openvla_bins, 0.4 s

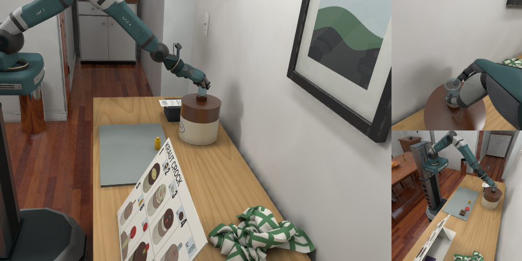R 30 -186 1524, 35 43 83, 80 33 -50, 18, tips 17 23 124, 15 68 125, 6 45 62. Base. Camera 775, 8 -89 -46

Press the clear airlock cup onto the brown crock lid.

127 121 122 128 128 128 9 128 128 128 128 128 128 128 128 128 128 128 128
